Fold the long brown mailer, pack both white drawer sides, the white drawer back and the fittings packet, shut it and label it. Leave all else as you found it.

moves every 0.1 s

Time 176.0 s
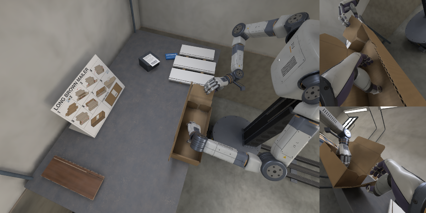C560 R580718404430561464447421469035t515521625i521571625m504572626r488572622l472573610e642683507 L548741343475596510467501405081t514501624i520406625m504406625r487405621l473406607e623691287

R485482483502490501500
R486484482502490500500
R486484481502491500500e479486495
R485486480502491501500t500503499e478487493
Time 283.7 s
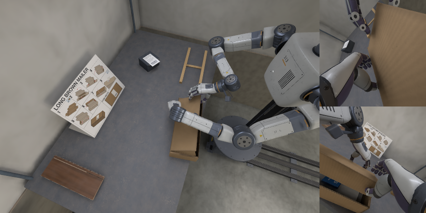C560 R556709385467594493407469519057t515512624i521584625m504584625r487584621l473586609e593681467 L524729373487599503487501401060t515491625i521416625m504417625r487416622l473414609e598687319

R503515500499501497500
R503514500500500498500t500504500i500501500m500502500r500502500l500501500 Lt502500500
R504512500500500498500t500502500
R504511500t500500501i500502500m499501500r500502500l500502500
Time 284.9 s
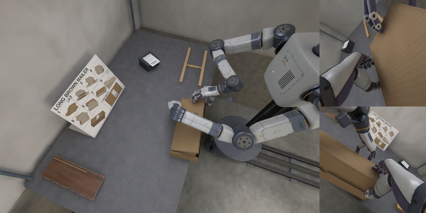C560 R565715383480598490403482519076t515504625i521593625m504596625r487593621l473592608e595685466 L524729373487599503487501401059t516491624i521416626m504417625r487416622l473414609e598687319

Ri500497500m500490500
R505505499499500496500m500489500r500498500 L496494500
R508507498499500494500m499488500 L491486501
R511509498498500492500i500498500m499487500 L492470498501503501500
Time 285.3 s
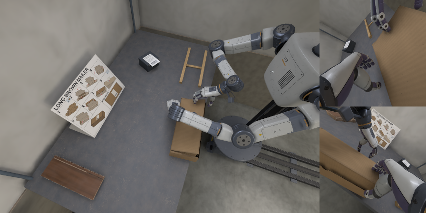C560 R567716383484598489403486520073t515504625i521590625m504593625r487591621l473592608e595685466 L522725373487599503487501401059t516491624i521416626m504417625r487416622l473414609e597685320

R510509498498500492500 L497456492503507501500
R510511498499500492500m500490499 L501456476504509501500
R508512498499500493500i500501500 L504466461504509501500
R506512498499501494500 L506477450503509501500
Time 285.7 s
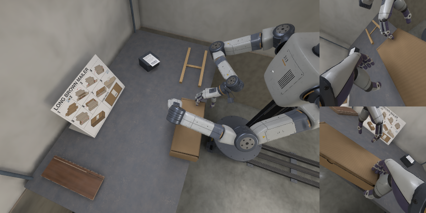C560 R570720382492599487402495520069t515504625i521590625m504585624r487591621l473592608e596688466 L523709362485598510474506404059t516491624i521416626m504417625r487416622l473414609e595679315

R504511499499501496500m500498500 L507482446503509501500
R503509500499500497500m501500501 L508484446504509501500e506489470
Rm501501501 L508485447504509501500
R501504500m500502501 L505491463502506501500
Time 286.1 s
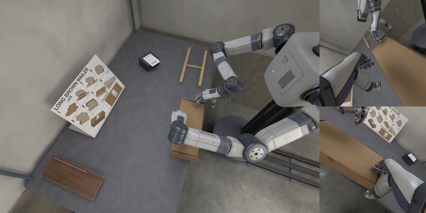C560 R571722382494599487402497520069t515504625i521590625m504585625r488591621l473592608e597689466 L526702340485597517462510408059t516491624i521416626m504417625r487416622l473414609e597675302

Rm500503501 L501497484
Rm500503501
Rm500504502r500499501
Rm500505502
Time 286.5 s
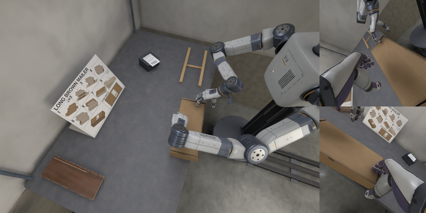C560 R572722382494599487402497520069t515504625i521590625m504586625r488591622l473592608e597689466 L526702339485597517461510408059t516491624i521416626m504417625r487416622l473414609e598674301

Rm500506502
Rm501507501
R499504500500500498500r500499500 L498502500
Rm501508501
Rm500508501
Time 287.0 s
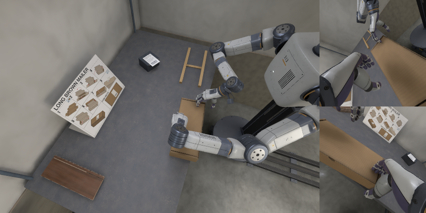C560 R572722382494599487402497520070t515504625i521590625m504588625r488591622l473592608e597689465 L526702339485597517461510408059t516491624i521416626m504417625r487416622l473414609e597673301

Rm500508501
Rm500509501
R498501501 L503501498501497499500
R498492501m500509501 L512503490503489498500
R499480505500501500500t500508499i500490500m500491500r500491499l500491501 L522505483504482497500
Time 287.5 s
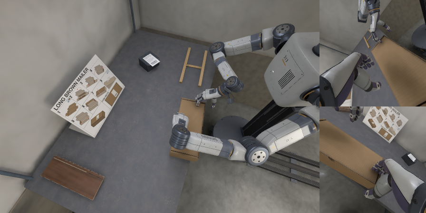C560 R571721382495599487402498520074t515504625i521590625m504595626r488591622l473592608e597689465 L528702337485597517467512406059t516491624i521416626m504417625r487416622l473414609e600677298

R502466515502503502500t500510499i500487500m500490499r500489500l500488501e492484507 L528505479505478497500
R500464527505505505500t500511500i500488500m500490499r500488500l500487500 L529504480505478497500
R488474536507507509500t500511500i500488500m500488499r500488500l499489500 L528503481505478497500
R476488539509509511500t500510500i500495500m500488500r500495500l499495500 L527504482505478497500
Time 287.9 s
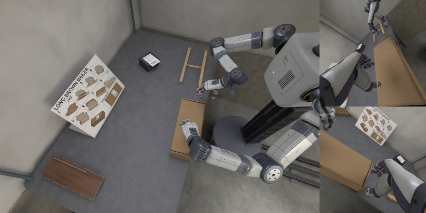C560 R570708392487599493404489526049t515516624i521576625m504582625r488577622l473577609e595682470 L539704329483597519499519402059t516491624i521416626m504417625r487416622l473414609e617689283

R469498540510510513500i500495500m500488500r500495500l500496500 L527505481505478497500
R467502538510510513500t500502500i500497500m500495500r500497500e502487519 L527506480505478497500
R466503537510510513500t500499500i500499500m499500500e502488517 L527505480505478497500
R466503538510511513500t501507499i500496499m500499499e502490515 L528504481505478497500
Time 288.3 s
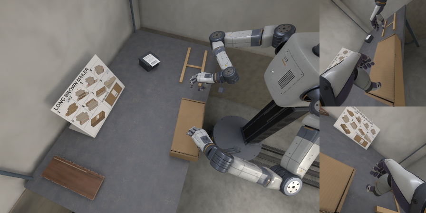C560 R556707409469595510412468536035t515522624i521571625m504572625r488571622l473573609e595677478 L550706321481596519531525408059t516491624i521416626m504417625r487416622l473414609e637694272

R466504538510511513500t500501500i500499500m500499500e503494513 L527504482505479497500
R466504537509510513500t501507499i500496500m500497500e503494511 L527505482505479497500
R465504537509510513500t500498501i500501501m500499501 L527505481505478496500
R466504537510510513500 L528505480504478496500
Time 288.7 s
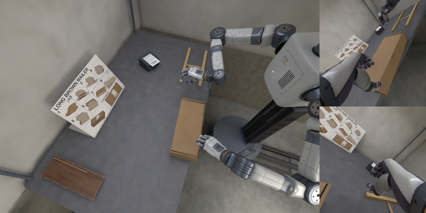C560 R541709425456585528426448543028t515526624i521568625m504570625r488571622l473573609e597675483 L562708313479596520559529424059t516491624i521416626m504417625r487416622l473414609e658694264

R466504536510510513500i500502500 L527504481504479497500
R466504537510510513500e500498501 L527504482504479497500
R465504537509510513500e499500498 L527505482505478497500
R465506537509510513500e498502495 L527505482505478497500
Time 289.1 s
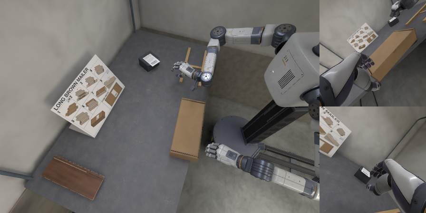C560 R526710442447571546444430544032t515524625i521570625m504570626r488571622l473573609e597674483 L573709305477595519580530448059t516491624i521416626m504417625r487416622l473414609e678692262

R466511536510510513500e497506490 L527505481505478497500
R466515535509509512500e497509486 L527505481504478496500
R469522533506506509500e498511486 L527505481504479496500
R469527533504504506500 L527505481504479497500
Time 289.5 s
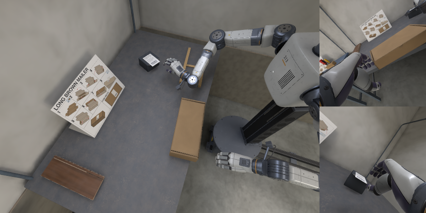C560 R512715457443555561462417540032t515523625i521570625m504570626r488571622l473573609e596678479 L584711297475595518593529478059t516491624i521416626m504417625r487416622l473414609e695697270

R470530533 L528505481504478497500
R475526528 L524504484504481497500
R487515515 L513502492502490498500
hold
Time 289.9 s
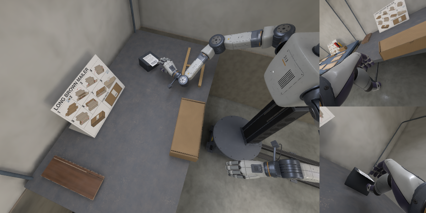C560 R502725469443553563465415539032t515523625i521570625m504570626r488571622l473573609e596682474 L593712291473595517596526503059t516491624i521416626m504417625r487416622l473414609e706701279

hold
hold
R500500500
hold
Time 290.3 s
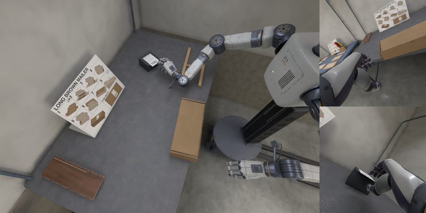C560 R502725468443553563464415539032t515523625i521570625m504570626r488571622l473573609e596682474 L593712291474595516597526503059t516491624i521416626m504417625r487416622l473414609e706701279

L500499501
hold
hold
hold
